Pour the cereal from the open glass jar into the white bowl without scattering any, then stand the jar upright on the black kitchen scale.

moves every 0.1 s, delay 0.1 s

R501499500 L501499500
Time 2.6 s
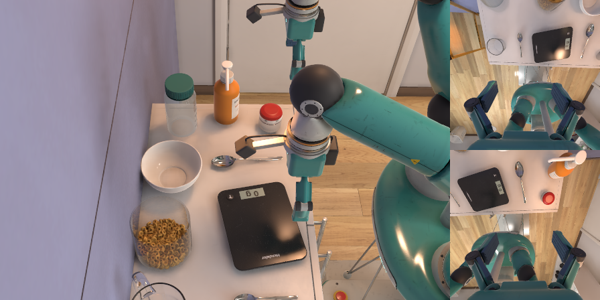C550 R541694472500600500500500600096e609654488 L534685381500600500500500600096e597658364

R499499498
R497500496500499501497
R493503491500498503500
R488506484500497504495
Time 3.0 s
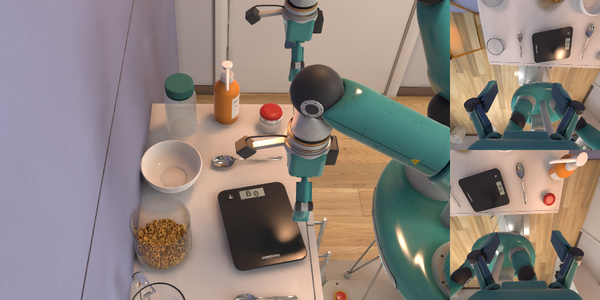C550 R540695470498600500499500600093e608654488 L534685381500600500500500600096e597658364

R481509476500496506500
R474513468501495509494
R470515463501494511500
R468516460502494512494
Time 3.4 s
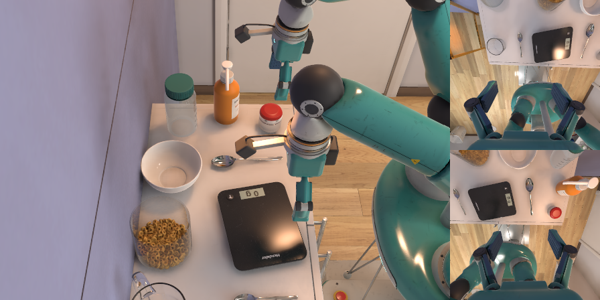C550 R529700457487599501491498600083e603655482 L534685381500600500500500600096e597658364

R467517460502495514500
R467518460502495515493
R467518460502495516500
R467518460502494517492
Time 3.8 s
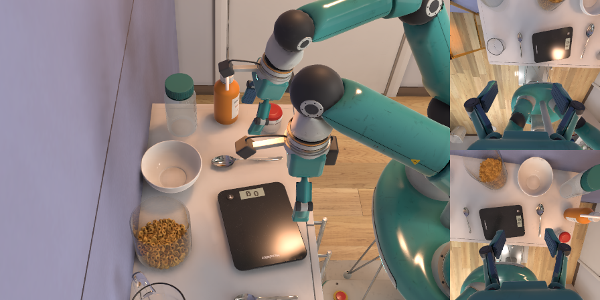C550 R515708440467594503485492599072e597657473 L534685381500600500500500600096e597658364

R467518460502494518500
R468518461501494518492
R470518463500493518500
R471518465499492519492
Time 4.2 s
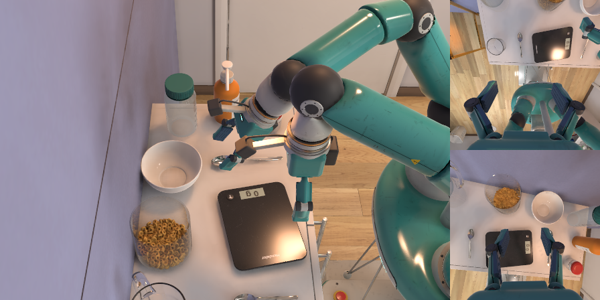C550 R501717424444583501479485597059e592661465 L534685381500600500500500600096e597658364

R473518467497491518500
R475517468496489516491
R477517471494488515500
R479516473492487513491
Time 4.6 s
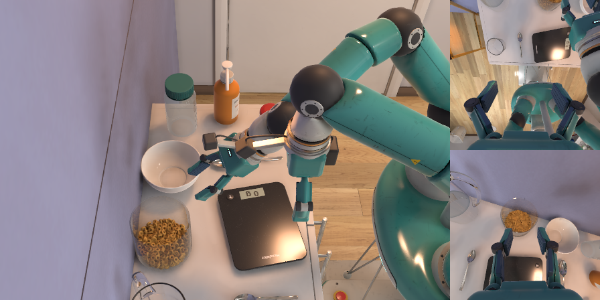C550 R489725410427567487468484593045e586666460 L534685381500600500500500600096e597658364

R482517476491486510500
R484516479491485508495
R487515481491484505500
R489514484491483503500
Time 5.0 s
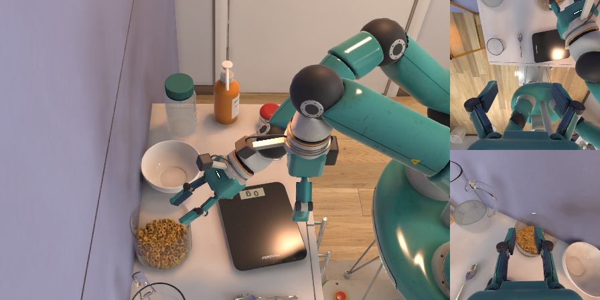C550 R483733400426556463450491586035e579672460 L534685381500600500500500600096e597658364

R490513488492483502500
R493513491494484499500
R495512493497484497500e485518505 Le500500500
R497510496499486496500
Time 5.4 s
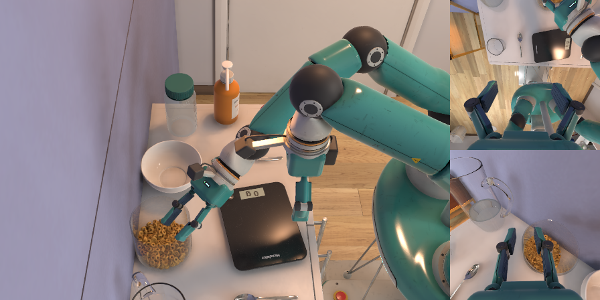C550 R479739395436551443432498573035e572678462 L534685381500600500500500600096e598656364

R500511499502488495500
R499502502502493497500
R501501500501496499500
hold
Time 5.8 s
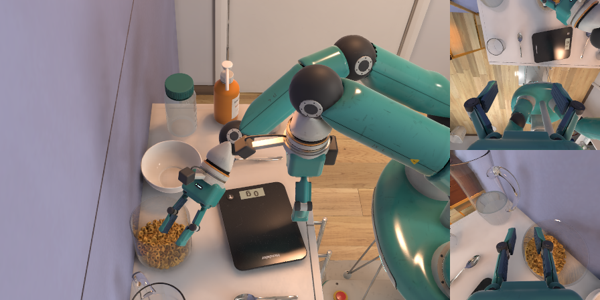C550 R479742395447556436423500564035e570683463 L534685381500600500500500600096e597658364

hold
R500499500
hold
hold
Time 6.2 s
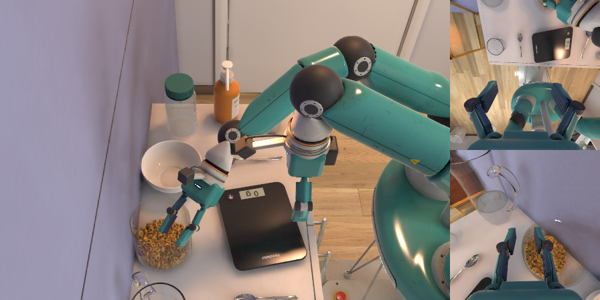C550 R479742395447556436423500564035e569683463 L534685381500600500500500600096e597658364

hold
hold
R501498500
R502497500
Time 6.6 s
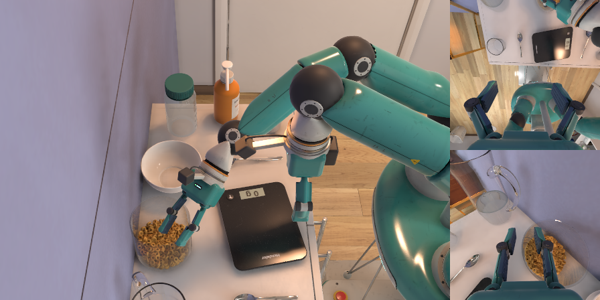C550 R479742395447556436423500564035e569683463 L534685381500600500500500600096e597658364

hold
hold
hold
R502505499
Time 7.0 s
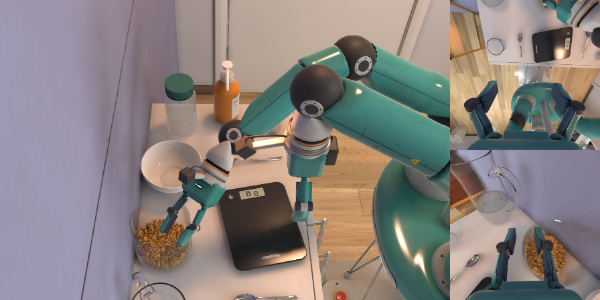C550 R479742395447556436423500564035e570683463 L534685381500600500500500600096e597658364

R503513499
R503521499
R502523499
R501519500
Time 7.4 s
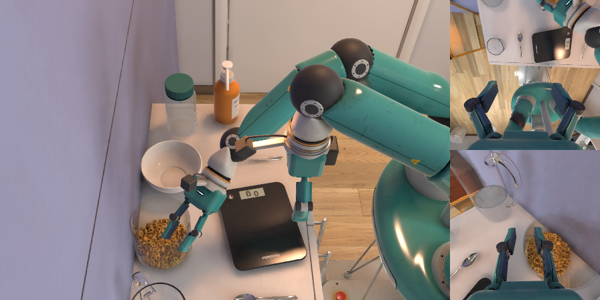C550 R480750394447556436423500564035e568686462 L534685381500600500500500600096e597658364

R501512500
R501506500
hold
hold
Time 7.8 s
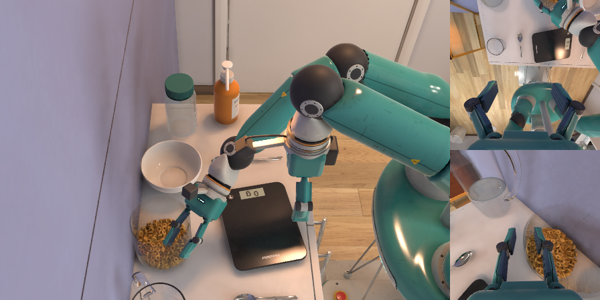C550 R480754394447556436423500564035e567688462 L534685381500600500500500600096e597658364

R500498500500500500465
hold
hold
R501498500
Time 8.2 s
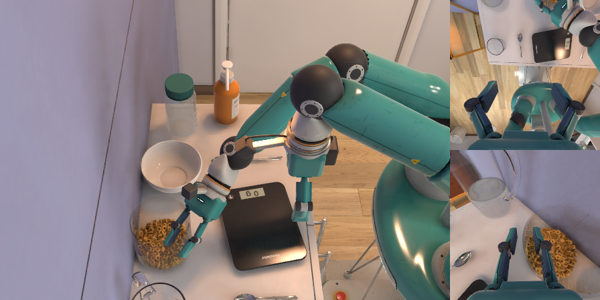C550 R480754394447556436423500564020e567688462 L534685381500600500500500600096e597658364

hold
hold
hold
hold
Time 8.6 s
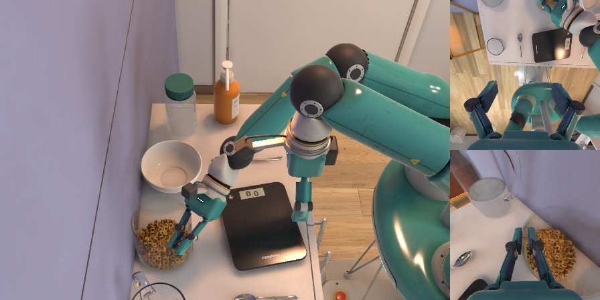C550 R480754394447556436423500564011e567688462 L534685381500600500500500600096e597658364

hold
R503494500501500500500
R506489501501500499500
R508482502502501498500 L501498500
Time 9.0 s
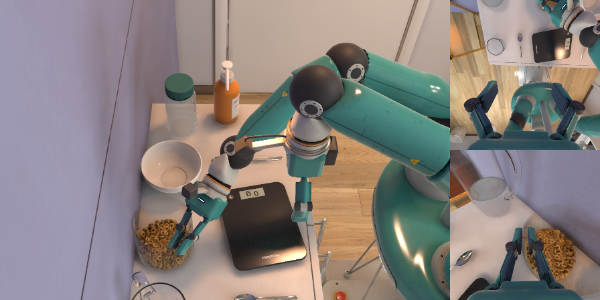C550 R481753394448557436423501564010e568686463 L534685381500600500500500600096e597658364

R510477504502501496500
R508476505499503495500
R504477507495506494500
R502476508492508493500
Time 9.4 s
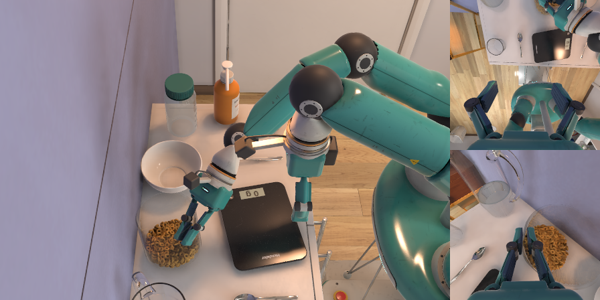C550 R485745396451560437426510567008e571681464 L534685381500600500500500600096e597658364

R500477509490509493500
R498479509488509493500
R497481510487509493500
R496482512487509494500
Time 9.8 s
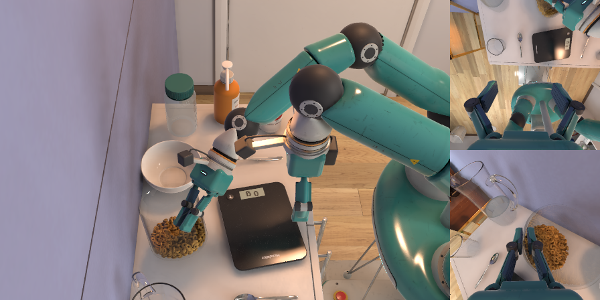C550 R484737400449555434438531573008e573678468 L534685381500600500500500600096e597658364

R497483513487509494500
R497484514487509494500
R496486514487509494500
R496487515486509495500
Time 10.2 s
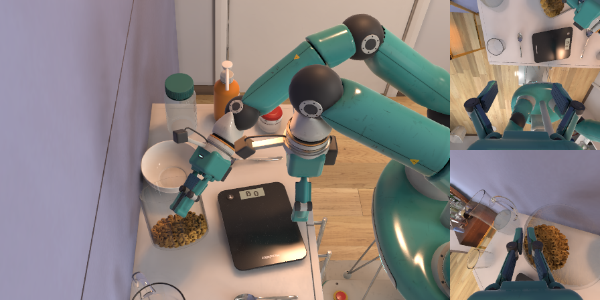C550 R482732406445546431453551572008e574676473 L534685381500600500500500600096e597658364

R496488515485509496500
R495489516485509496500
R495490516485509496500
R495490517485509496500
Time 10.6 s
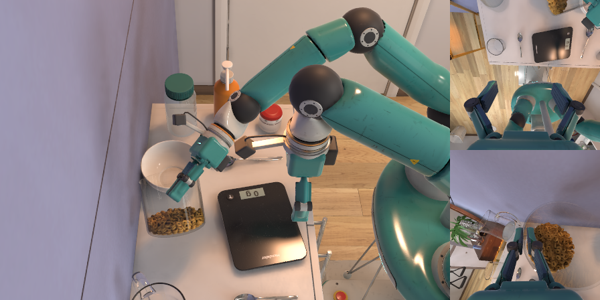C550 R479729413438534430466569564007e575676477 L534685381500600500500500600096e597658364

R495491517485509497500
R495492516485509498500
R496493516485509498500
R496494514486508498500
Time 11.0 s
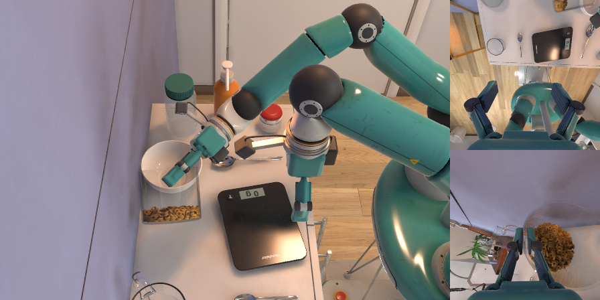C550 R476726420430521432477583550007e575676481 L534685381500600500500500600096e597658364

R496494513488507499500
R497495510490506500500
R499496507491505500500
R500497505494503500500
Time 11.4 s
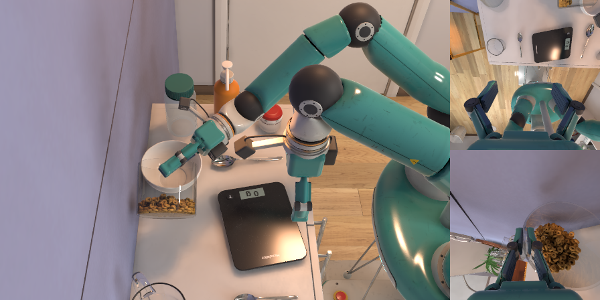C550 R475725424424512436482590539007e575677482 L534685381500600500500500600096e597658364

R500497503496502500500
hold
R501497500
hold
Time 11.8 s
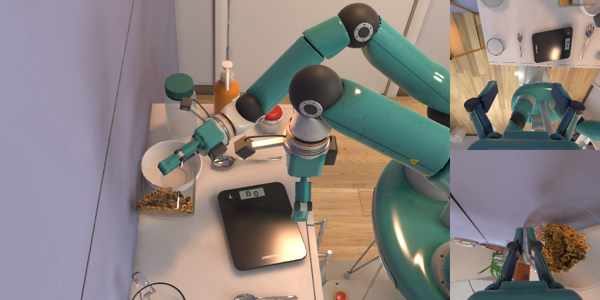C550 R474726425423511437483592536007e574678483 L534685381500600500500500600096e597658364

hold
R501497501499500501500
hold
R501497500
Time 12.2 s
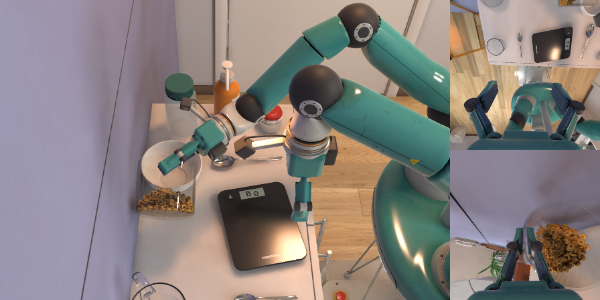C550 R474726425423510437483592536007e574678483 L534685381500600500500500600096e597658364

hold
hold
hold
R502496503497500500500
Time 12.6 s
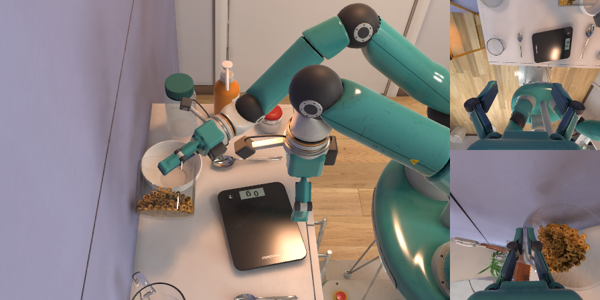C550 R474725425423510437483592536007e574678483 L534685381500600500500500600096e597658364

R502496506495500500500
R502496512492499500500
R503496516489498500500
R503498521486497500500
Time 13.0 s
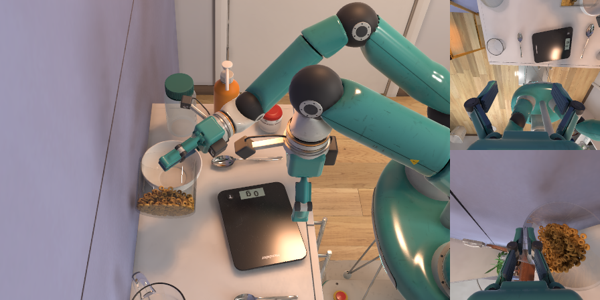C550 R475725430424504435483595526007e574679486 L534685381500600500500500600096e597658364

R503499522484497500500
R502500522484499501500
R501500520484500501500
R500499518484500500500
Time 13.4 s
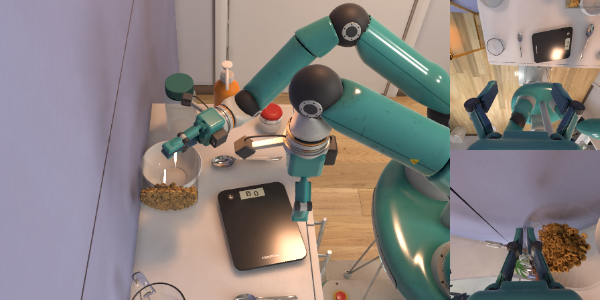C550 R475726439425489434483598503007e571685491 L534685381500600500500500600096e597658364

R500497516485500500500
R501496514487500501500
R501496513488500501500
R501497511489500500500
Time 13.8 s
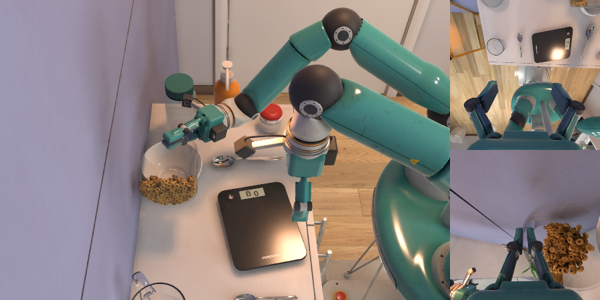C550 R475726445426477437483597485007e569689494 L534685381500600500500500600096e597658364

R501497510489501500500
R501498510490501500500
R501498509490500501500
R501498509490500501500
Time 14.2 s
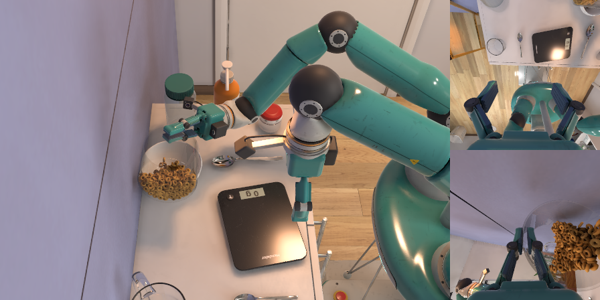C550 R475726450425469441483594472007e568693495 L534685381500600500500500600096e597658364

R501498509490500500500
R501499508491500500500
R501499508491500501500
R501499508490500501500
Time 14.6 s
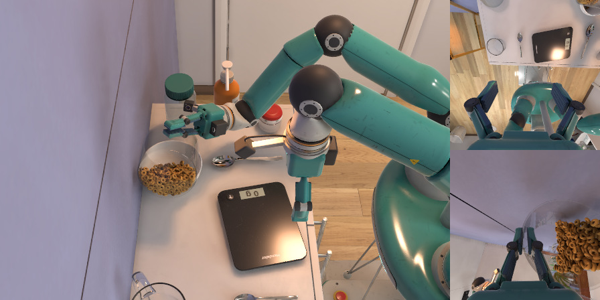C550 R475727453425462446483590461008e566696496 L534685381500600500500500600096e597658364

R501499508490500500500
R501498508491500500500
R501497507491500501500
R501497507491500501500
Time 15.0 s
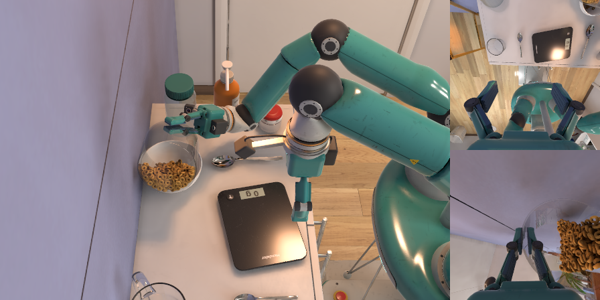C550 R475728457425456450483585450008e565699496 L534685381500600500500500600096e597658364

R501497507491500500500
R501497506493500500500
R501497504494500501500
hold
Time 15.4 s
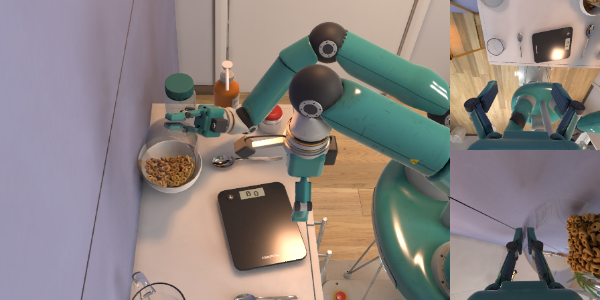C550 R475728459425451455483580443008e564701497 L534685381500600500500500600096e597658364

hold
R501497500498500500500
hold
hold
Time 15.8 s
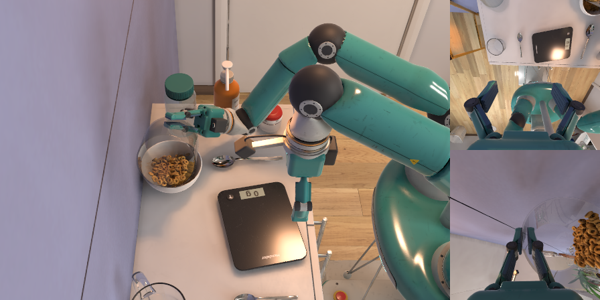C550 R475728460425451455483580442008e564701496 L534685381500600500500500600096e597658364

hold
hold
hold
hold
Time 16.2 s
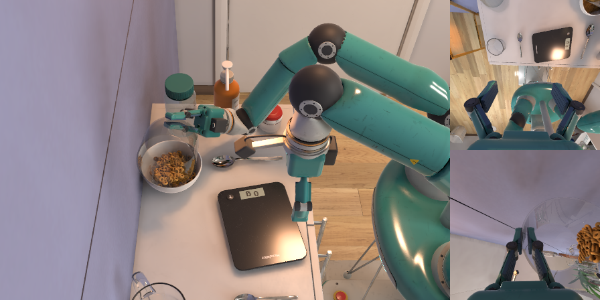C550 R475728460425451455483580442008e564701496 L534685381500600500500500600096e597658364

hold
hold
hold
hold
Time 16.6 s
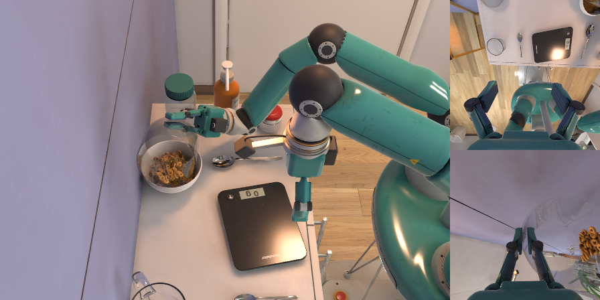C550 R475728460425451455483580442008e564701496 L534685381500600500500500600096e597658364

hold
hold
hold
hold
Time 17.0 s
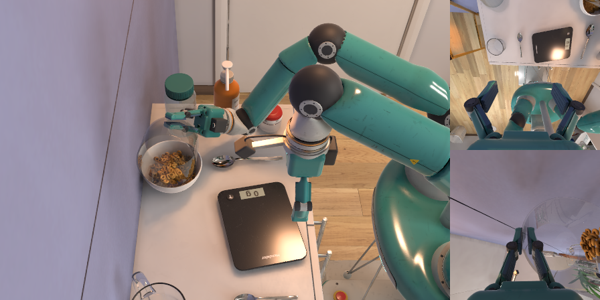C550 R475728460425451455483580442008e564701496 L534685381500600500500500600096e597658364

R501496500
hold
hold
hold
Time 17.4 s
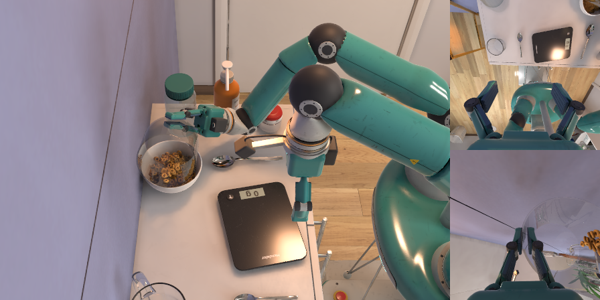C550 R475728460425451455483580442008e564701497 L534685381500600500500500600096e597658364

hold
hold
hold
hold
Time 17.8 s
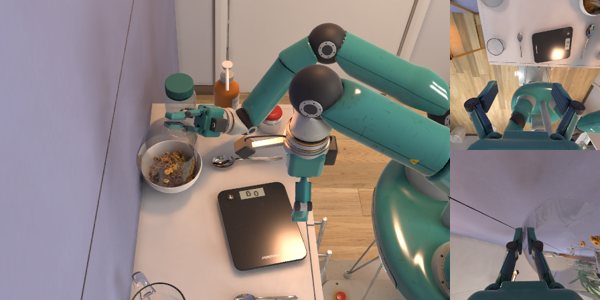C550 R475728460425451455483580442008e564701496 L534685381500600500500500600096e597658364

hold
hold
hold
hold
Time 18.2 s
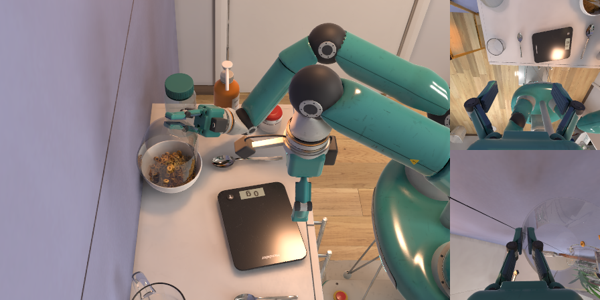C550 R475728460425451455483580442008e564701496 L534685381500600500500500600096e597658364

hold
hold
hold
hold
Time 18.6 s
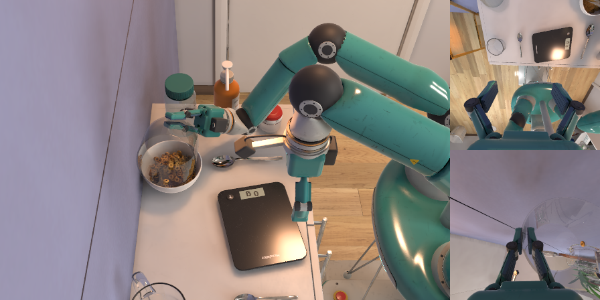C550 R475728460425451455483580442008e564701496 L534685381500600500500500600096e597658364

hold
hold
hold
hold
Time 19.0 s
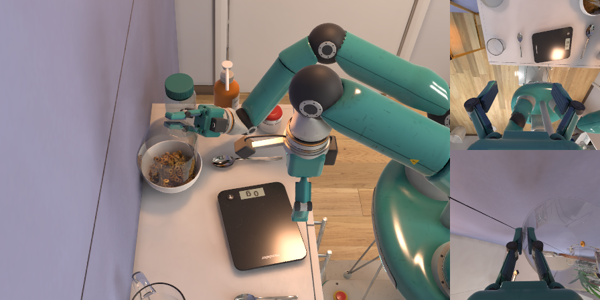C550 R475728460425451455483580442008e564701496 L534685381500600500500500600096e597658364

hold
hold
hold
hold
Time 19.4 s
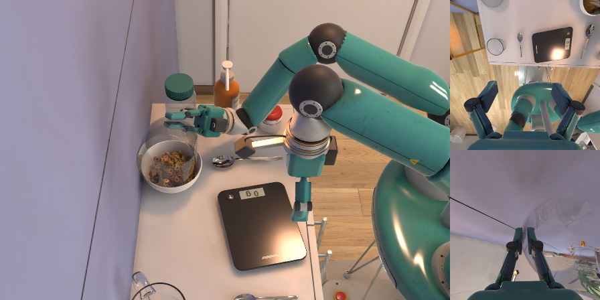C550 R475728460425451455483580442008e564701496 L534685381500600500500500600096e597658364

R501496502497500501500
R501496504494500501500
R501496505493500500500
R501496506493500500500
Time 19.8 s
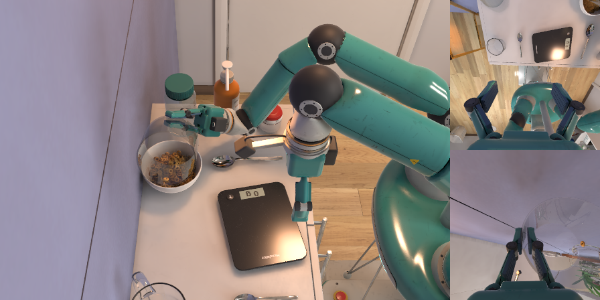C550 R475728461425449458483577438008e564702496 L534685381500600500500500600096e597658364

R501495506493500500500
R501496505493500501500
hold
hold
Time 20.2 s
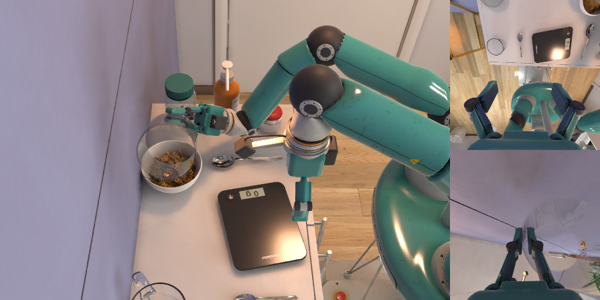C550 R475727463425446461483572433008e563703496 L534685381500600500500500600096e597658364

hold
hold
R501497500498500500500
hold
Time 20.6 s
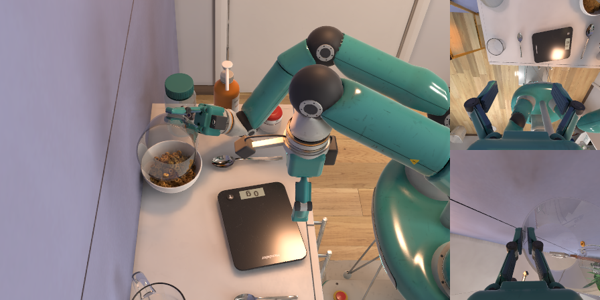C550 R475727463425446461483572433008e563703496 L534685381500600500500500600096e597658364

R501496501497499498500
R500496501495499497500
R500497502493499495500
R501498502492498495500
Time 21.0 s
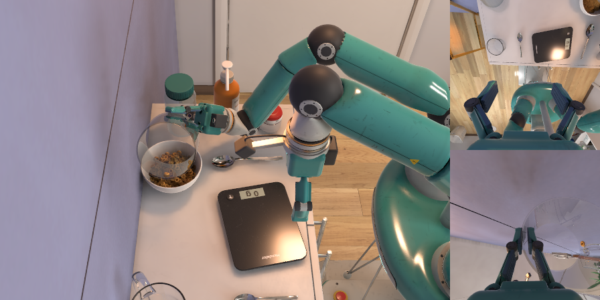C550 R475728464423448463487570429008e564702496 L534685381500600500500500600096e597658364

R501498503492498495500
R501498503492498494500
R501498502492497494500
R501498502493497496500
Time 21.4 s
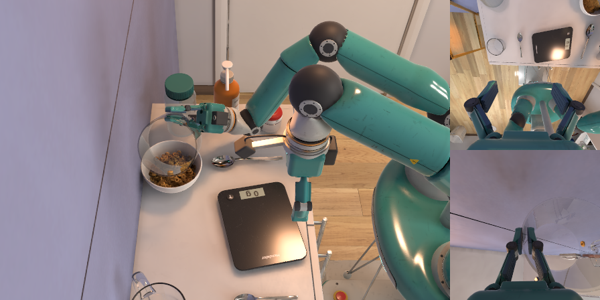C550 R475728465420452465496563422008e565699497 L534685381500600500500500600096e597658364

R501498502494498497500
R501498501496499498500
hold
hold
